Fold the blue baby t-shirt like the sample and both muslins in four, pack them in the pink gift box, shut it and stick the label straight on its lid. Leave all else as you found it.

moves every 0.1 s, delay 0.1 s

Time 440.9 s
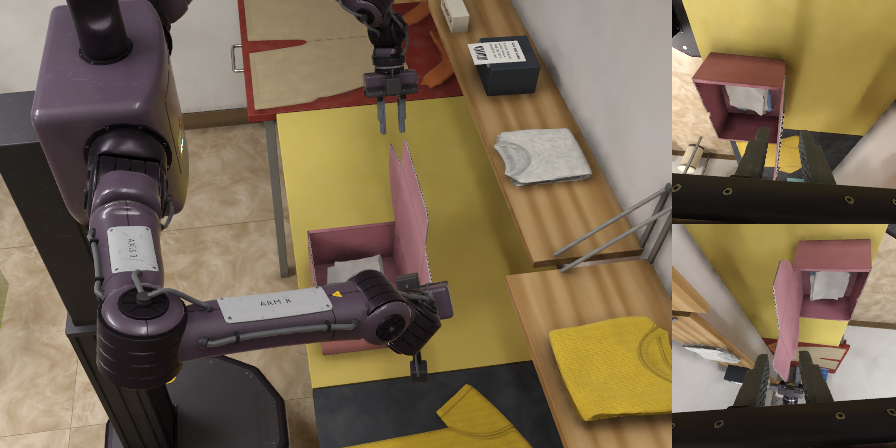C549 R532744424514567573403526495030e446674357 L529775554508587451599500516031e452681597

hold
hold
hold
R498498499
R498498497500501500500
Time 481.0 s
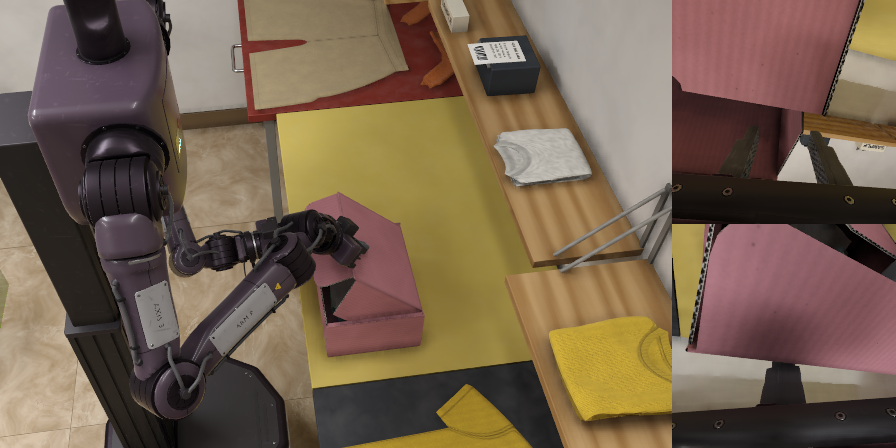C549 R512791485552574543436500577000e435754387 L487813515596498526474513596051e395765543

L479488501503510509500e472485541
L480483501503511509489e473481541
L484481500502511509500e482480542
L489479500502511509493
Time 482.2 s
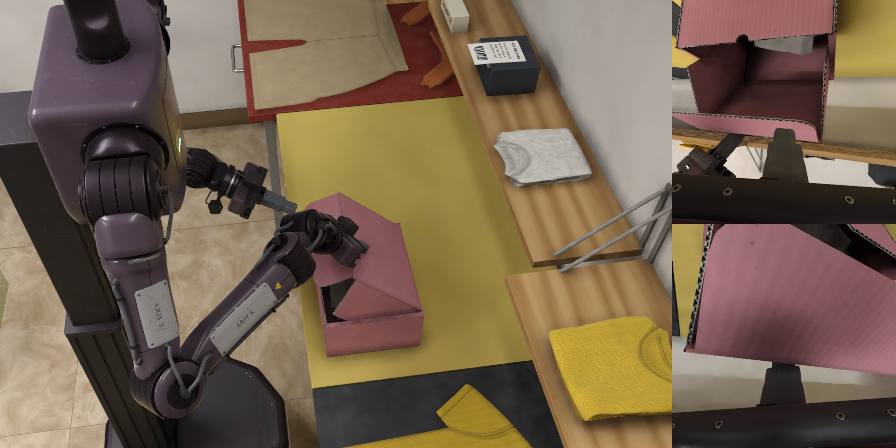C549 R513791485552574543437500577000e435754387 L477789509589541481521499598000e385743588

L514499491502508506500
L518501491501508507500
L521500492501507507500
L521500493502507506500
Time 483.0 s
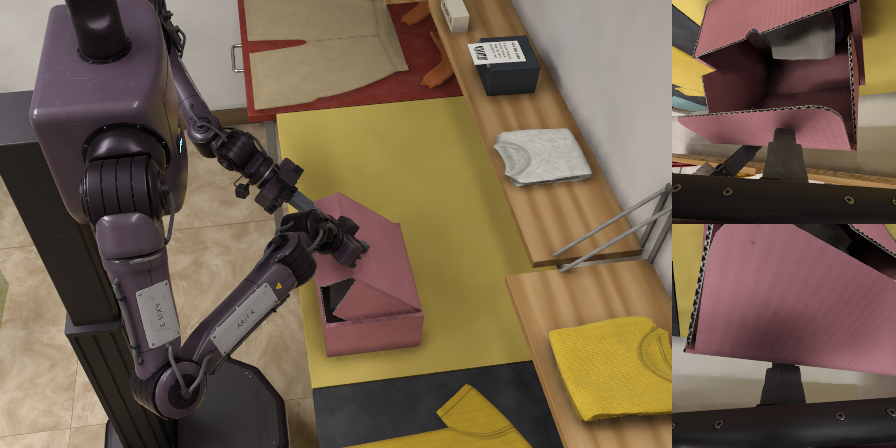C549 R513791485552574543437500577000e435754387 L490789504576556468538500592000e397742592

hold
hold
hold
R499502499 L500503499500501500500
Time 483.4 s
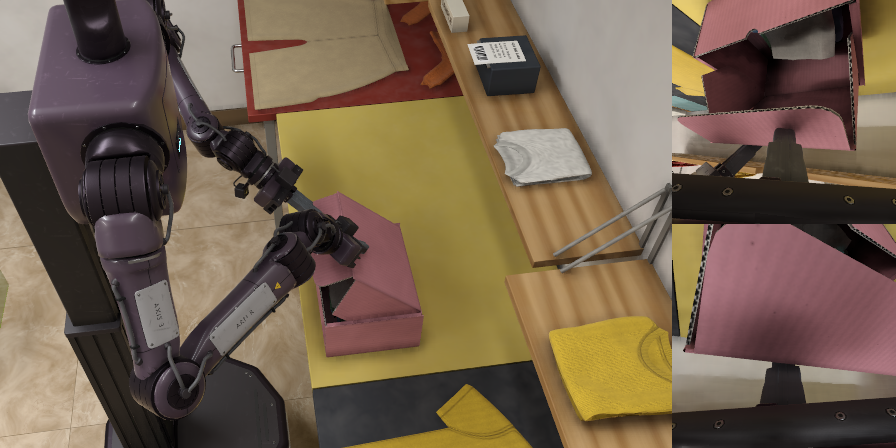C549 R512791485552574543436500577000e435754387 L489789504576556468538500592000e397741592

R499503498499501500500 L499508498
R497504498 L499511499
R496504499 L499513499
R496504499 L499514499
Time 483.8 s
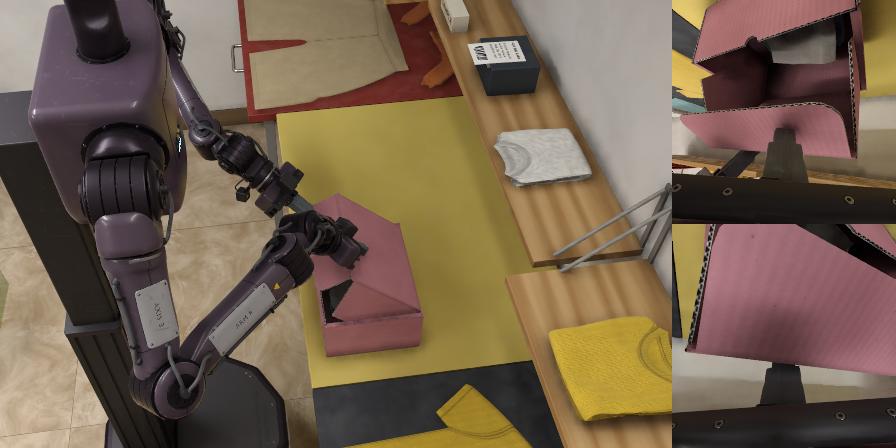C549 R512792485552575542437500578000e435754387 L490793503576556468539500592000e397742592

R496503499 L499514499
R495503499 L501514500
R494504499 L502513500
R494505499 L502512500e505503498
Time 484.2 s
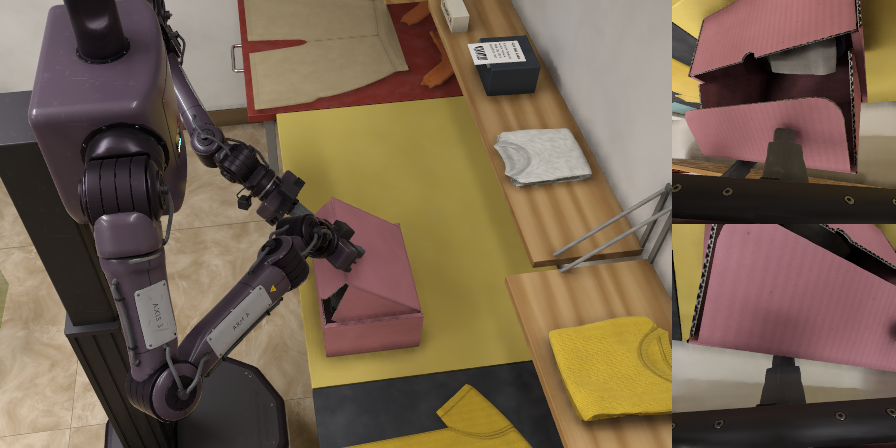C549 R510794484552575542437500578000e434753386 L490799503576556467539500592000e397744590

R495504499 L502512500
R495505499 L502511500
R494506499 L500510500
R494507499 L498510500
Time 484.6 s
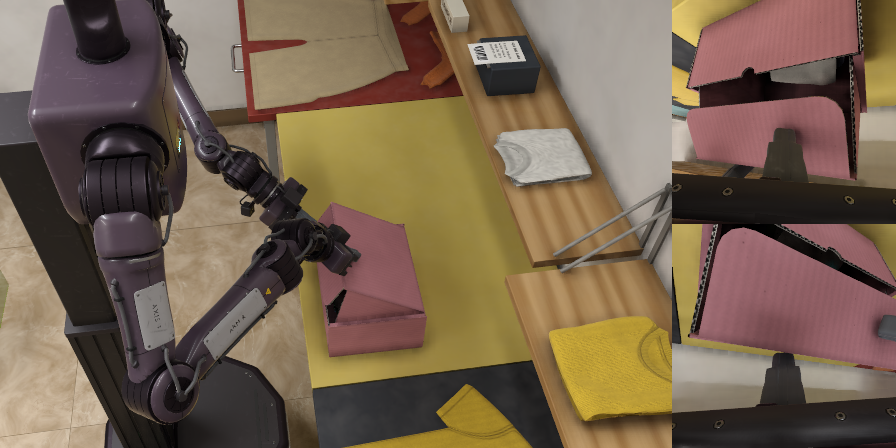C549 R508797484552575542437500578000e433752384 L491804503576556467539500592000e399745589

R494506499 L498509500
R495505499 L498506499
R497503499 L498504499
L499502499
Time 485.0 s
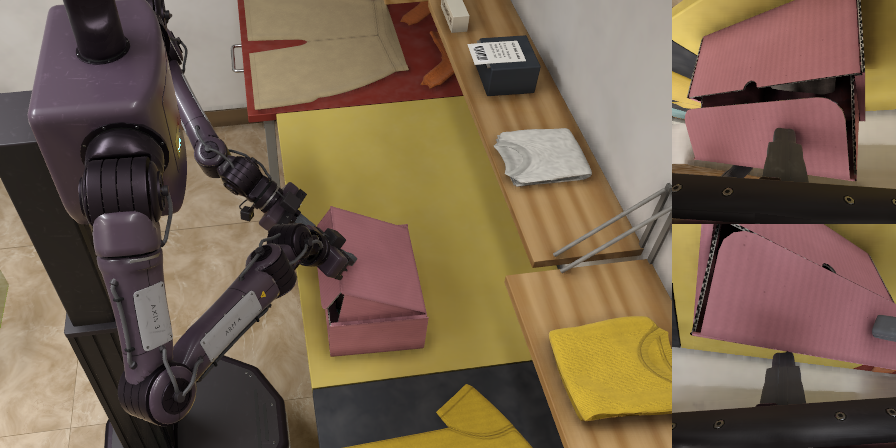C549 R506799484552575542437500578000e432752383 L490807503576556468539500592000e398746588

R499500500
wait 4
R500499500
hold
hold
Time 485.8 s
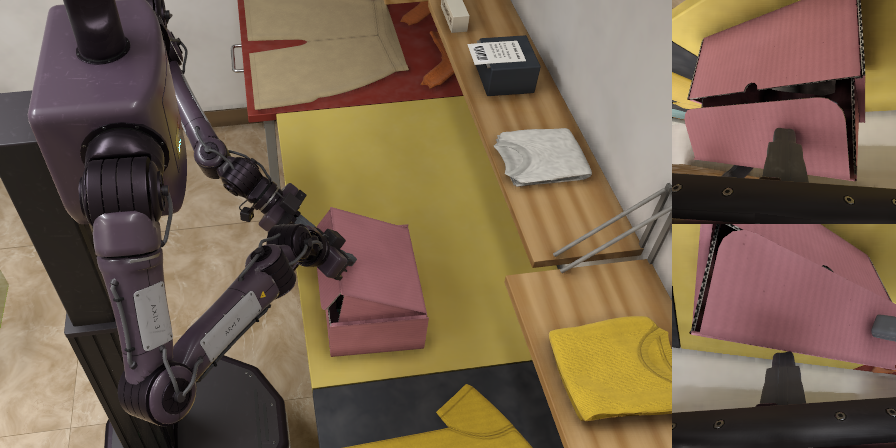C549 R506800484552575542437500578000e432752383 L490808503576556468539500592000e398746588

hold
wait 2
R503501502498493501500
R507503504496487503500
R511505505494485504500 L500500500
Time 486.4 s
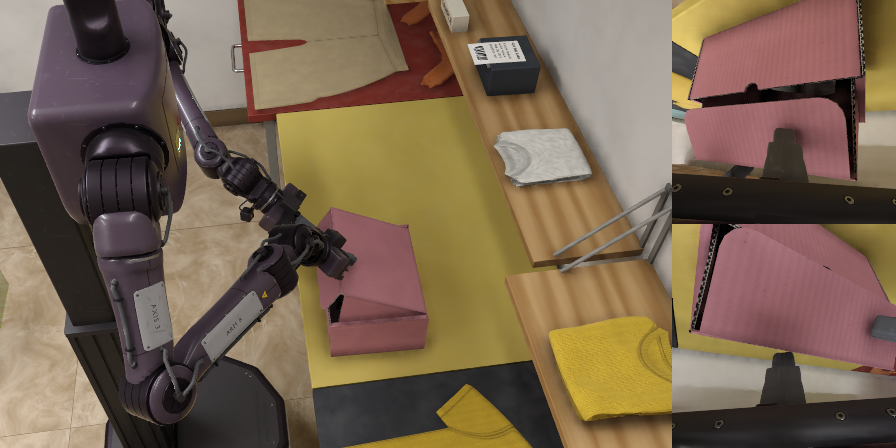C549 R507800484550575543434501575000e433752384 L490808503576556468539500592000e398746588

R514507507494485504500
R517509509494485504500
R519511510494485504500
R521511511494485504500
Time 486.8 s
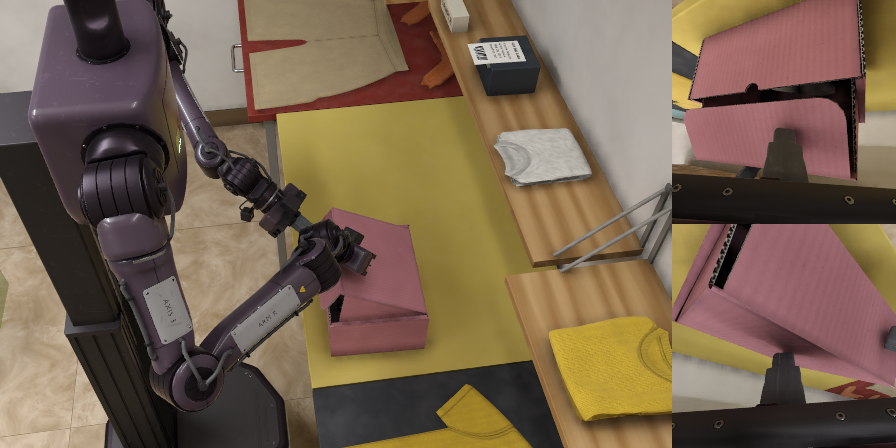C549 R514803487535582546419503558000e443755392 L490808503576556468539500592000e398746588

R523512511494484504500
R524513512495485504500
R525514512495486504500
R524513512496489503500
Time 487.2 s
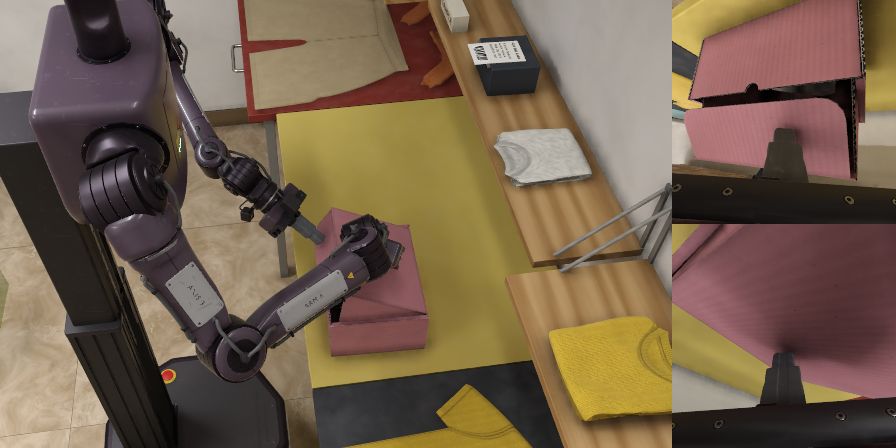C549 R524809492520587545407502538000e459754405 L490808503576556468539500592000e398746588

R524511511497494502500
R522511509
R520510508
R517509507500500499500
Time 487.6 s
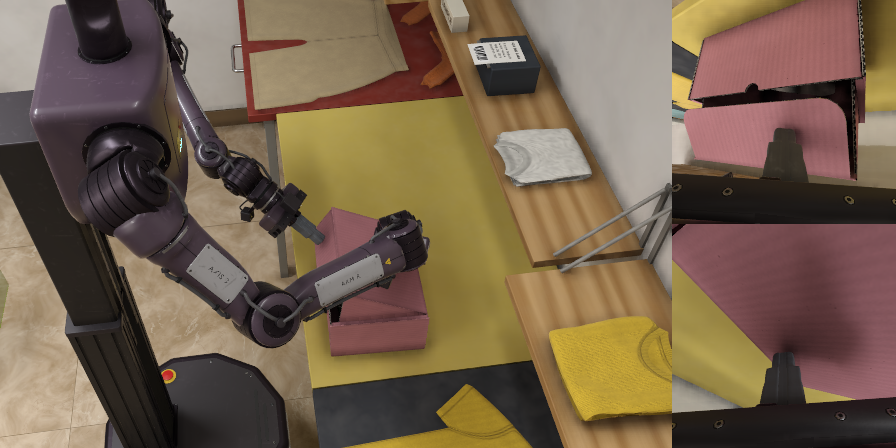C549 R535815497512590543404499527000e471749417 L490808503576556467539500592000e398746588

R514506505
R510505503
R506503502
hold
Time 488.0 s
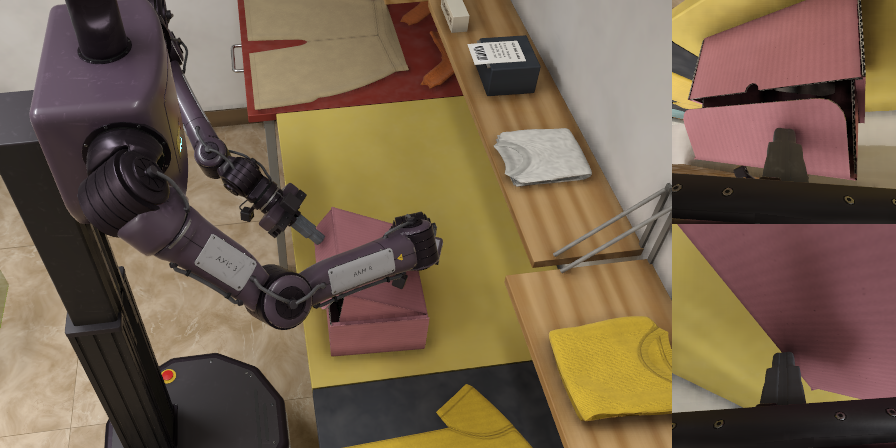C549 R542818500512590543404500527000e475746423 L490808504576556468539500592000e398746588

hold
hold
hold
hold
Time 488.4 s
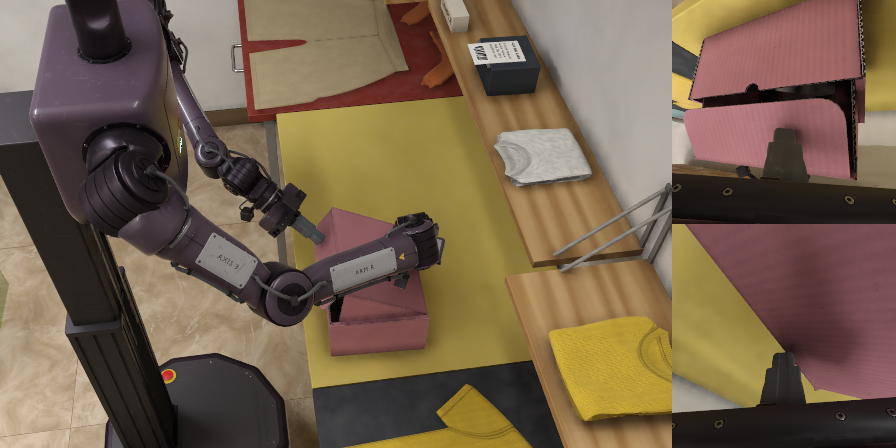C549 R542819500512590542404500527000e475746423 L490808504576556468539500592000e398746588

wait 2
R499500499
hold
R498500499
R498500500
R499501499
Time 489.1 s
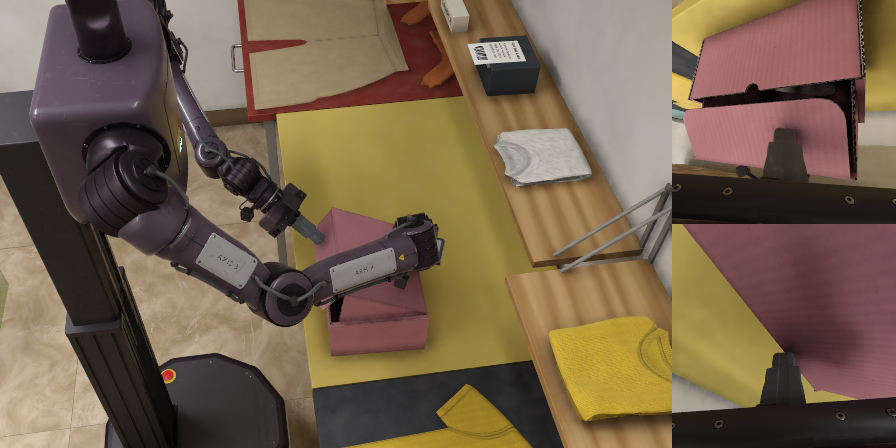C549 R542819500512590543404500527000e475746423 L490808504576556468539500592000e398746588

R499501499
hold
R499501499
hold
R498502499
hold
R498503499
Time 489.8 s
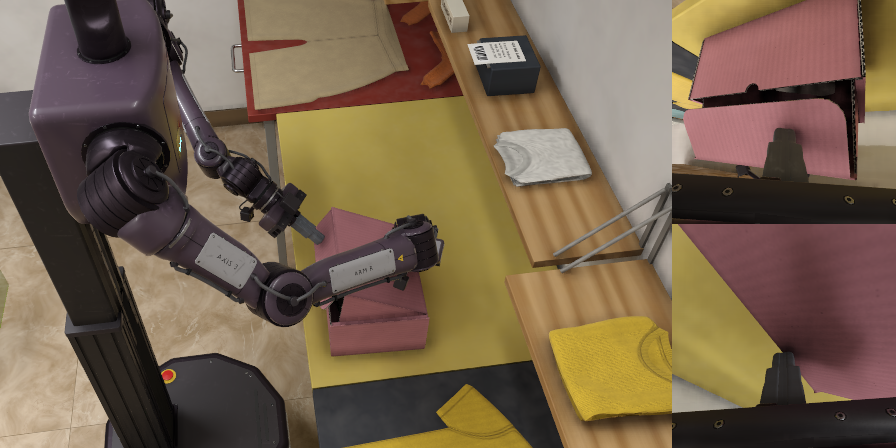C549 R542820500512590543404500527000e475746423 L490808504576556468539500592000e398746588

hold
R498504499
hold
R499499499
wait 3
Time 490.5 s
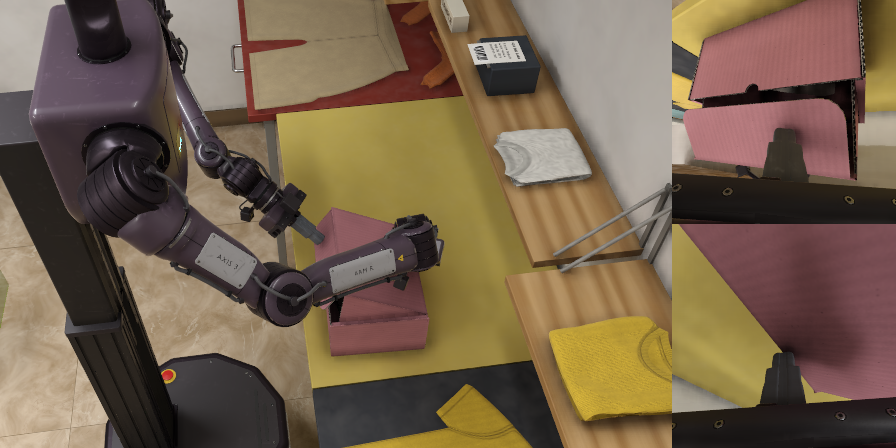C549 R542819500512590543404500527000e475746423 L490808504576556468539501592000e398746588

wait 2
R499501500
R499502500
hold
R499503499
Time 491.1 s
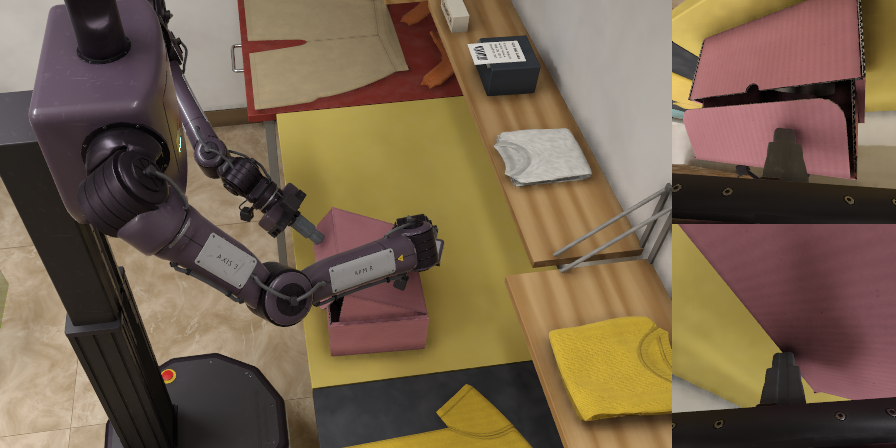C549 R542820500512590543404500527000e475746423 L490808504576556468539500592000e398746588

L501501500
L503502500
L504502500
L504502500
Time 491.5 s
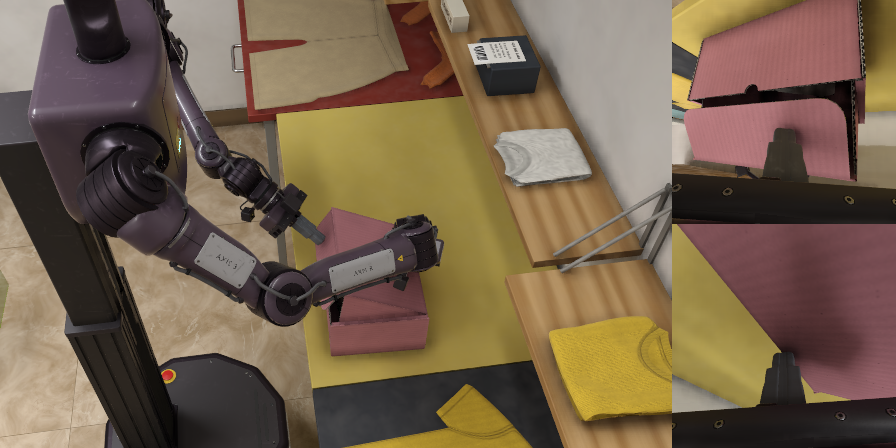C549 R542820500512590543404500527000e475746423 L491808504576556467539501592000e398746588

L503502500
L503502500
L503501500
L503501500
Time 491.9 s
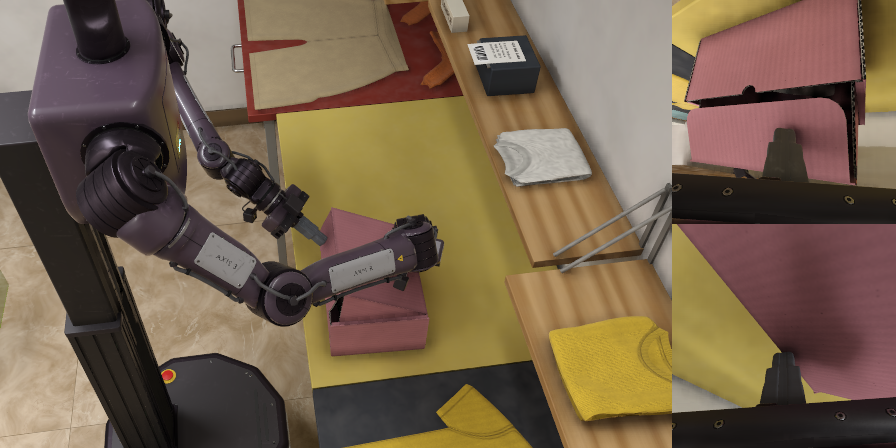C549 R542820500512590543404500527000e475746423 L492809504576556467539500592000e399747587

hold
hold
hold
R499503500 L503501500
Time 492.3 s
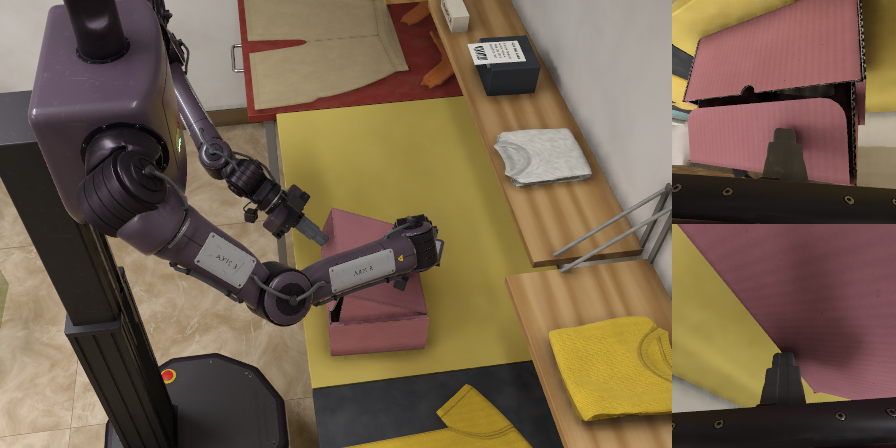C549 R542820500512590543404500527000e475746423 L492809504576556467539500592000e399747587

L504502500
L504502500
L504503500
R499504499 L503504499
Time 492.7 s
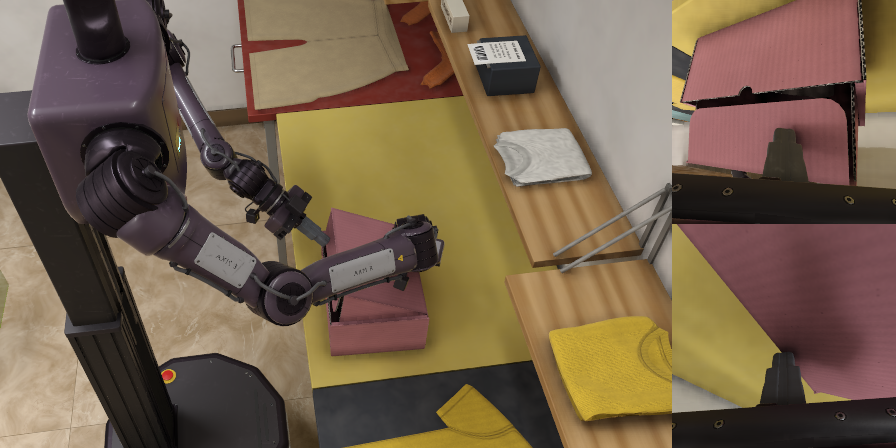C549 R542820500512590543404500527000e475746424 L493810504576556467539500592000e400747587

R498504499 L502504499
L501505499
L500506499
R498504499 L500507499
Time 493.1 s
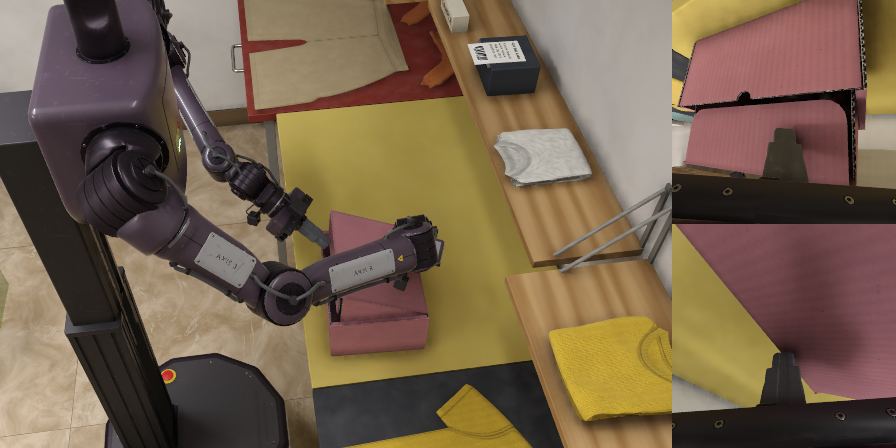C549 R542820500513590543404500527000e475746424 L493812504576556467539501592000e400748586

R497504499 L500507499
R497505499 L500507499
L500507499
L501506499
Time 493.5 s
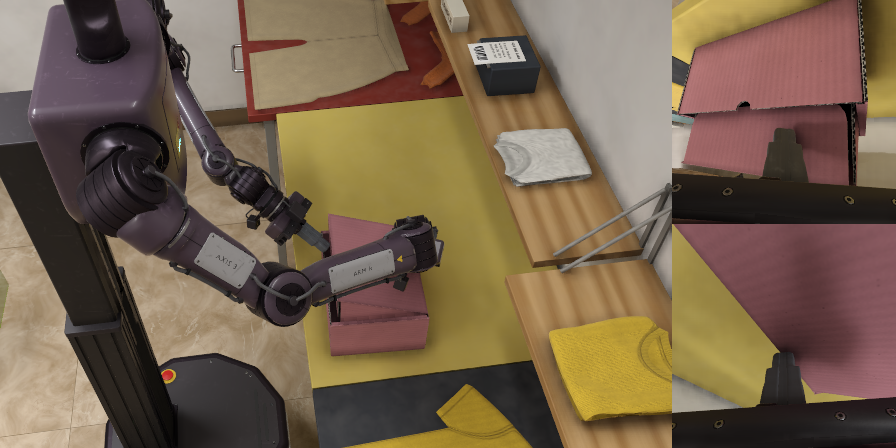C549 R542820500513589543404501527000e475746423 L493815504576556467539500592000e400749585

L501504499
hold
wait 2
L501501499
R497505499 L501503499
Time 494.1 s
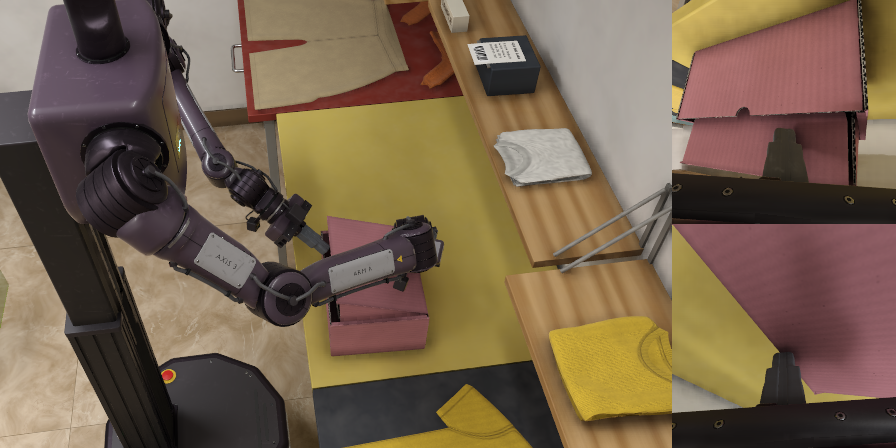C549 R542820500513589543404501527000e475746423 L493816504576556468539500592000e400749585

L501503499
L501502499
R497503499 L500501499
R497500499 L499501499
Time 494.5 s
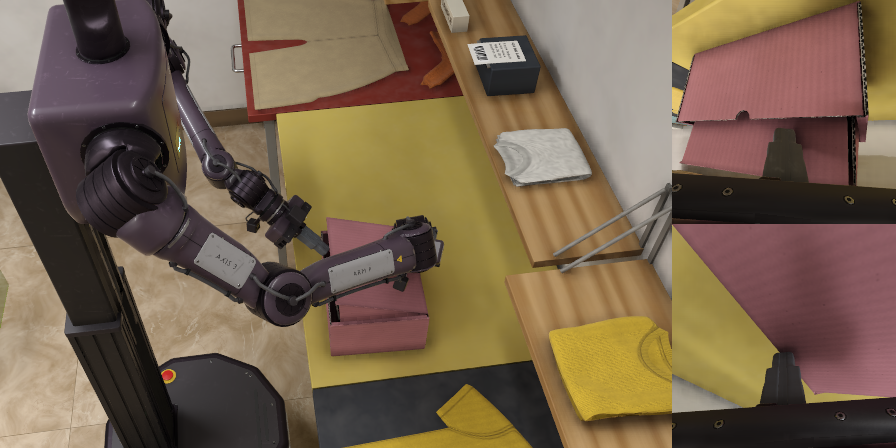C549 R542820500513589543404501528000e475746423 L493818504576556468539500592000e400749584

R493498497501501501500 L499500499
R488495494502502500500
R481494492502503500500 L499499499
R476492491502503500500
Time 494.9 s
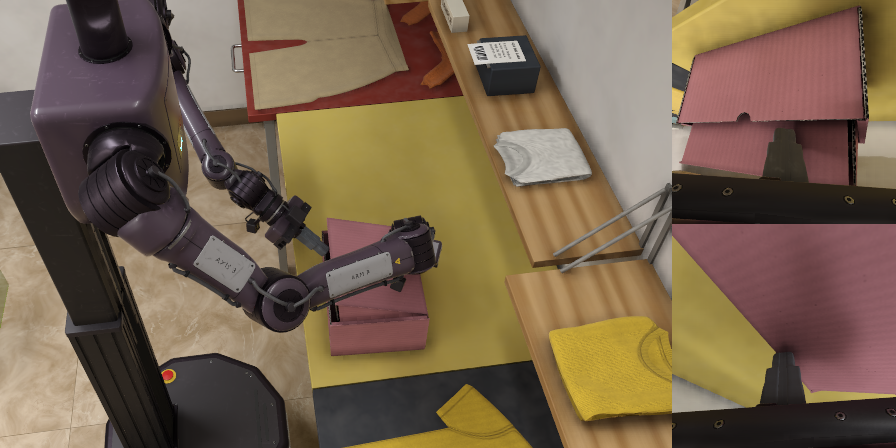C549 R540819499513589544404500529000e473748420 L492818504576556467539501592000e399749584

R472491490502503499500
R469490490502503499500
R466489490502503500500
R466488489502503500500
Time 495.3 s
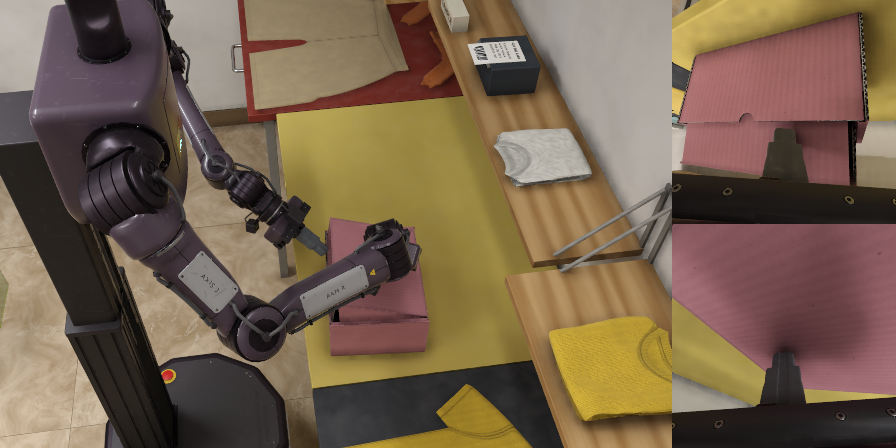C549 R529815495517587545406500534000e463753410 L492818504576556468539500592000e399749584

R466489489502503500500
R468489489502503500500
R472490491502503499500
R476492492502503499500
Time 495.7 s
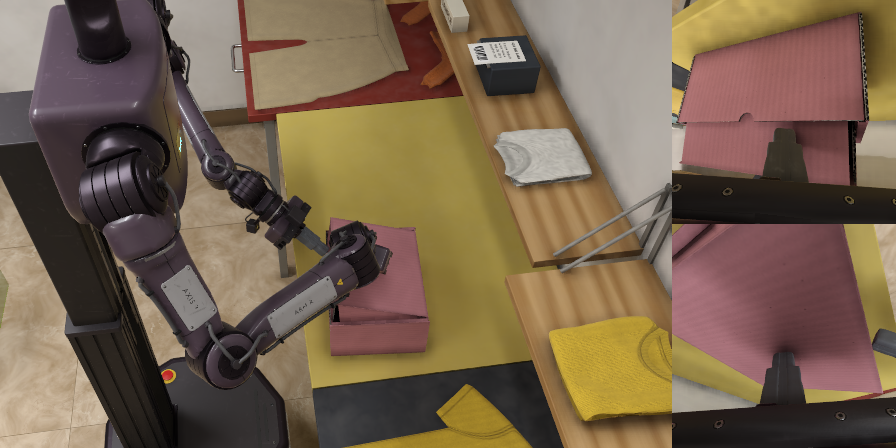C549 R514810491519586547408500538000e452755399 L492818504576556468539500592000e399749584

R482494494503503500500
R489496496502503500500
R495498498
R498499500
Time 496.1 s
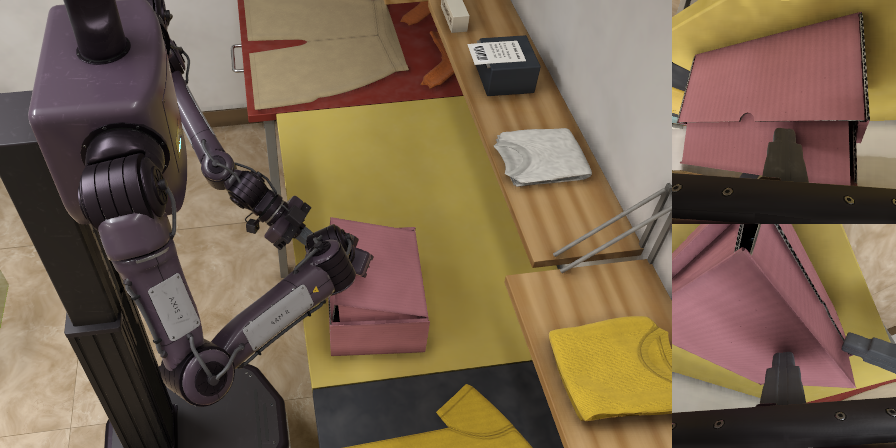C549 R507808488522584549410499543000e445755393 L492818504576556468539500592000e399749584

hold
hold
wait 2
L492496502503500498500
L486493505505501497500
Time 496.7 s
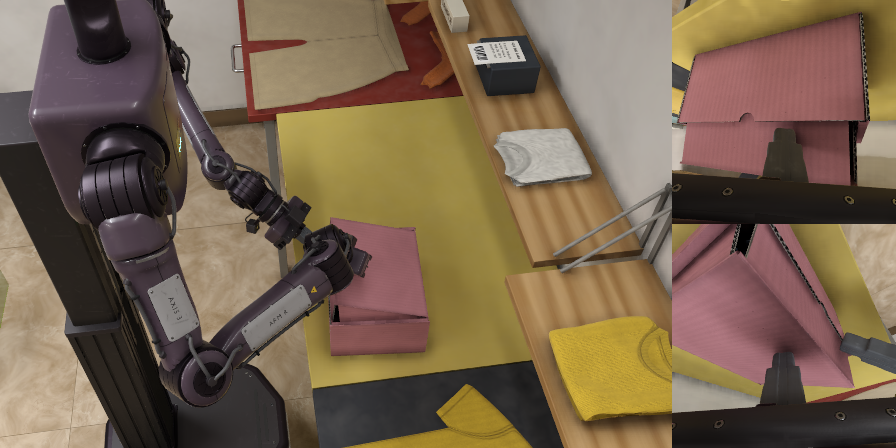C549 R507808488522584549410499543000e445755393 L492818504576556468539500592000e399749584

R498500500 L484491508506501496500
R498501500 L486490510506501496500
R498502499 L489490512506501496500
R498503499 L493488513506501496514
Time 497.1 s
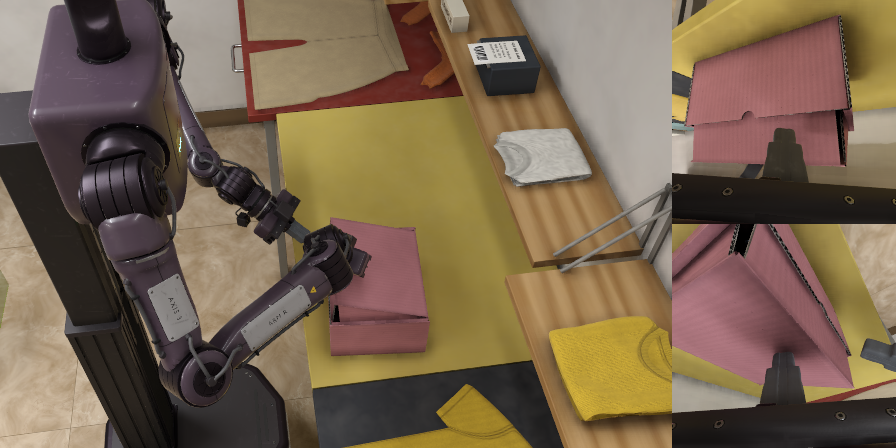C549 R506808488522584549410499543000e445755393 L486814507579555471540491591000e396747587

R498504499 L496487515508502495506
R498505499 L499485518510502494507
R497505499 L501483522510502493500
R497506499 L503481525511502492500
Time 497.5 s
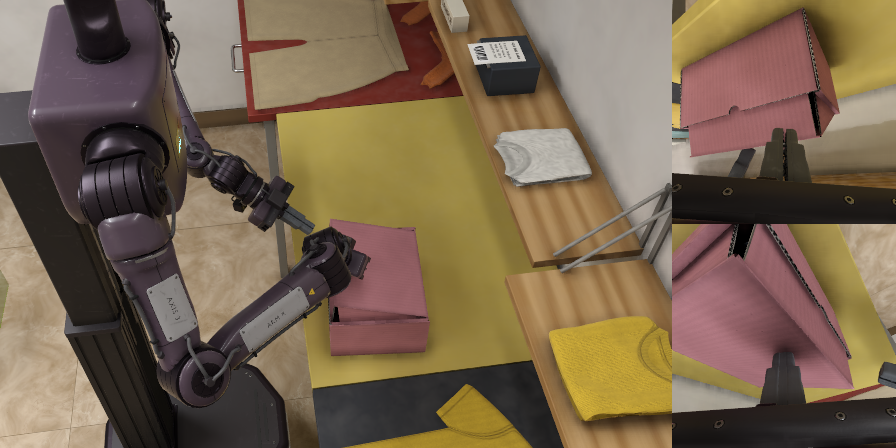C549 R506810488522584549410499543000e444755393 L485809514582552475541477588009e394742591

R497506499 L504480527511502492495
R497506500 L505478529511502493506
R497506500 L507477530511502493500
R497506500 L509477531511502493500
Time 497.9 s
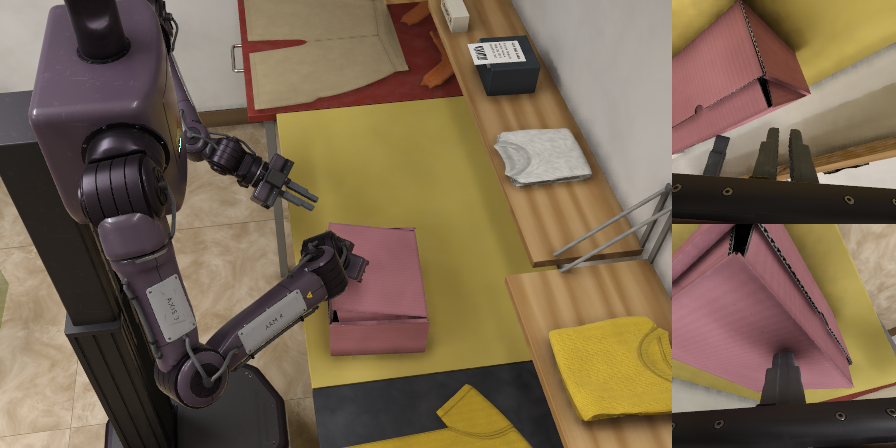C549 R505812488523584549410499543000e443755392 L487800526586547481541458581010e393734598

R497506499 L510477531511502493500
R498506499 L510477531511501492505
R498506499 L510477529511501492500
R498505499 L511478528511502493503
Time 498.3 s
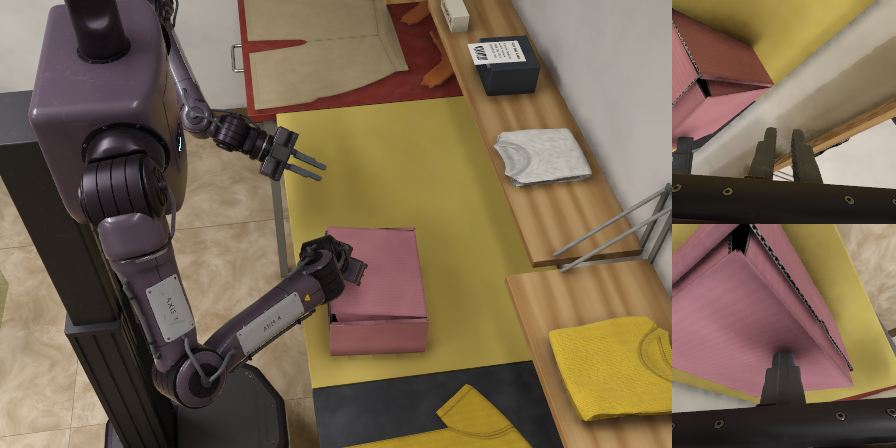C549 R504815488522584549410499543000e442755392 L491790540591540486537441572015e394723604

R498505499 L513478528511502494500
R498505499 L514478528510502494500
R498504499 L517478529509502493500
R499502499 L519478531509502493506
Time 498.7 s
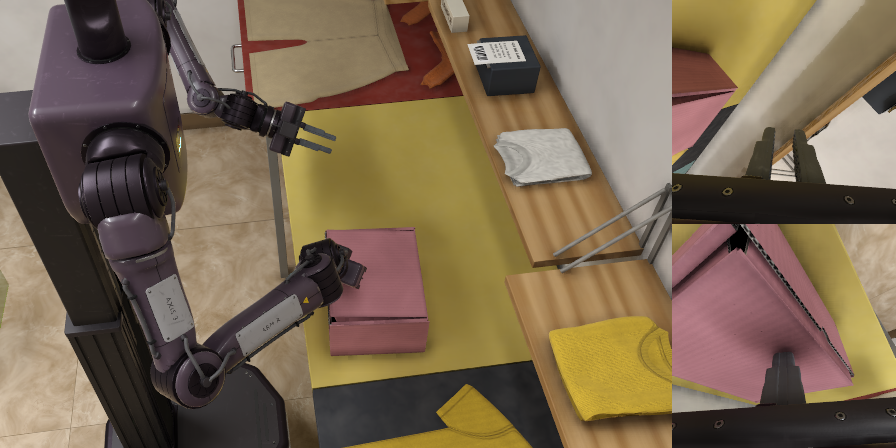C549 R504817488522584549410499543000e442756392 L497781553594533488533427560018e396713609

R499502499 L521477532510501494500
L523476532510501494500
L525477531509502494500
R499500499 L527477530509502494505
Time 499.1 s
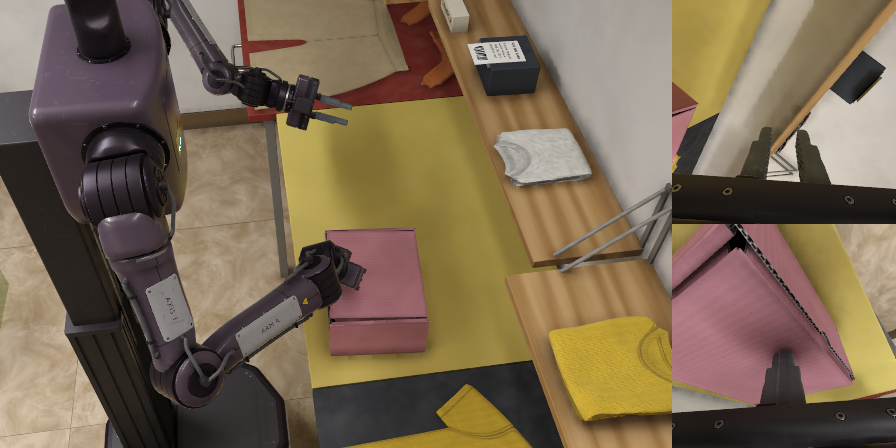C549 R504818488523584549410499543000e441756392 L506771567596525490527416547024e397704611

L527478529510502494500
L528479526510502494503
L528481523510501494500
L528482519509501494503
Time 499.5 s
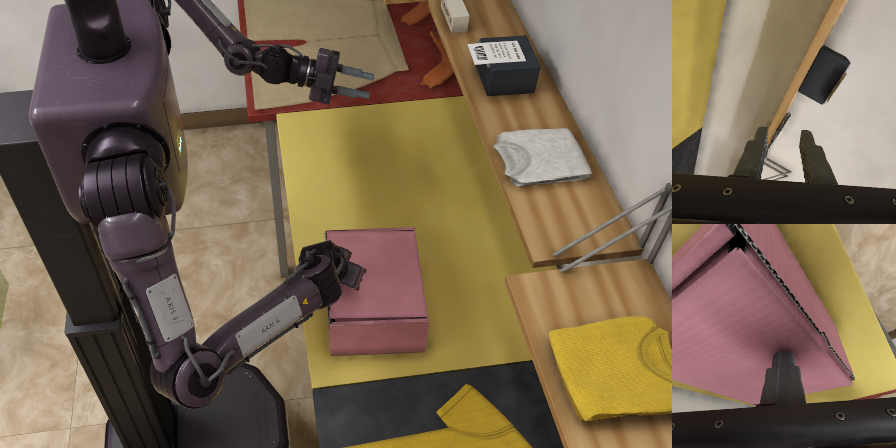C549 R504818488522584549410499543000e441756392 L519762580598518490520408534032e399701612

L528484514509502494500
L528486510509502494500
L527488506508501495500e513518497
L527489504507501496500
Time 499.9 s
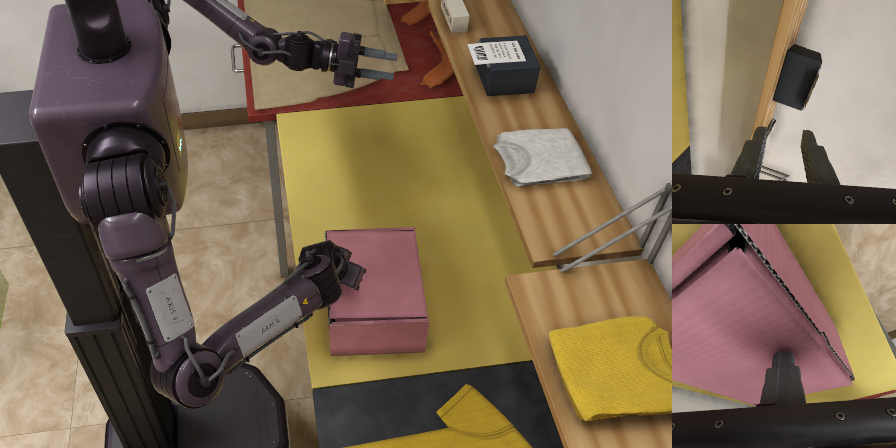C549 R504818488522585549410499543000e441756392 L532755588599510490512403520035e402707611

L527489503507501496500
L526491503506501496504
L526491503506501496500
L526493503506501496505
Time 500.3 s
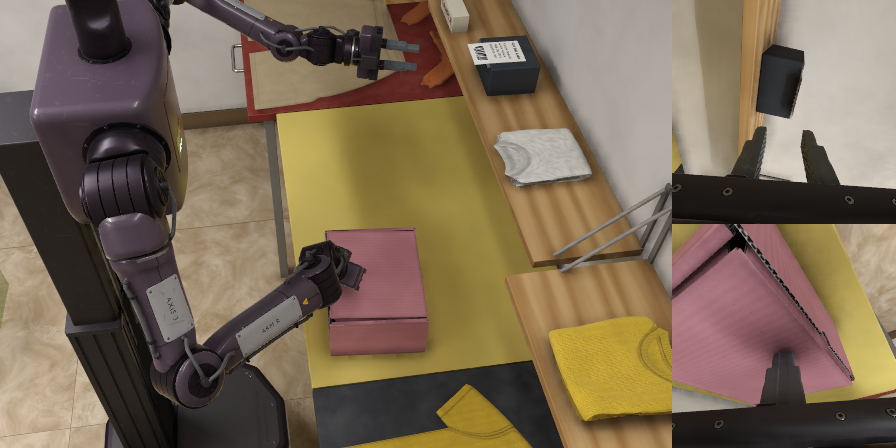C549 R504818488522585549410499543000e441756392 L545751590599505489506401510035e408715609

L526494502506501496500
L524495501506501497500
L514496500
L504498499
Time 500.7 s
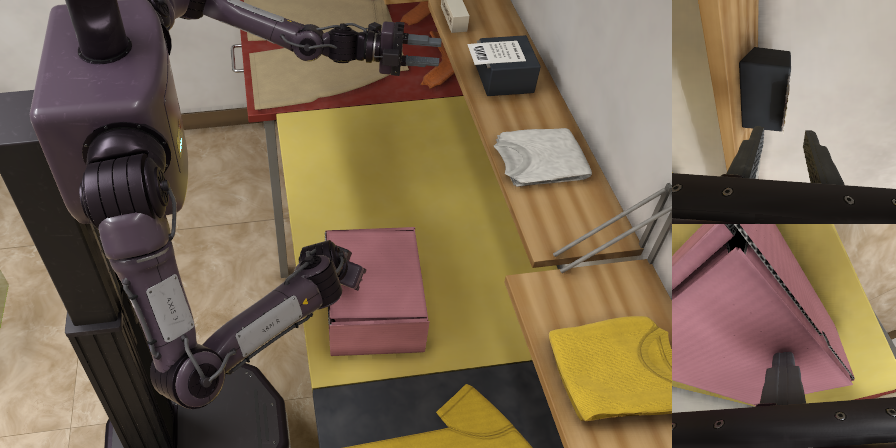C549 R504818488522585549410499543000e441756392 L557749591599500487501400501040e416722606

hold
hold
hold
hold
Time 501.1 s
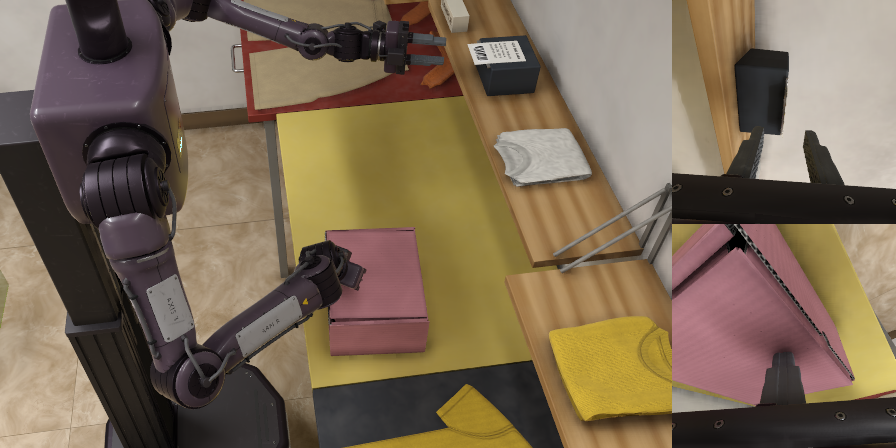C549 R504818488522584549410499543000e441756392 L558748592599500487500400500040e417722605

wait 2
R499500499
R499501499 L499499498501500499500
R499502499
R499503499 L499499498500500500500
R499502499
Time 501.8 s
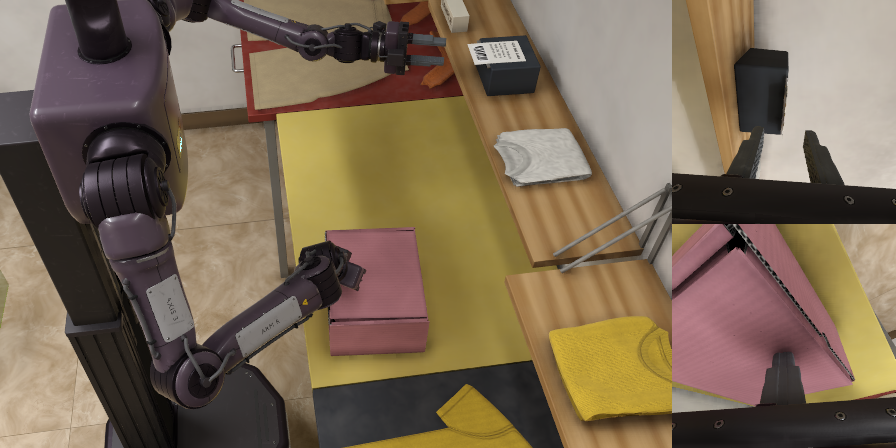C549 R504819488522584549410499543000e441756392 L558749591599500487500400500040e417723605

R499502499
R499502499
R499502499
R499502499
